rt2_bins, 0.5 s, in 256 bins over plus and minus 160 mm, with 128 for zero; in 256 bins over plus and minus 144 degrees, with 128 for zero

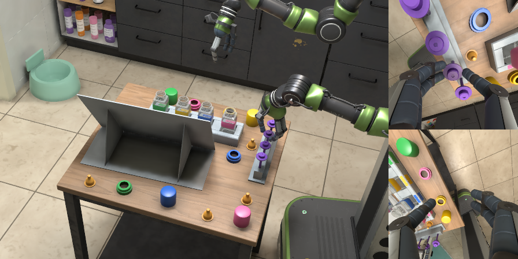R 583 -220 200, 0 0 -100, -50 -87 0, 63, tips 0 -41 145, 12 39 146, -12 39 146. L 402 79 103, 0 0 -100, 74 -67 0, 30, tips 0 25 146, 12 -21 147, -12 -23 147. Base. Camera 578 1404 1299, 4 -74 -68, -99 -10 4

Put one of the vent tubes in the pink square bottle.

0 128 128 128 128 128 128 128 128 128 128 128 128 128 128 128 128 141 121 209 128 128 128 226 128 128 128 128 128 128 128 128 128 128 128 128
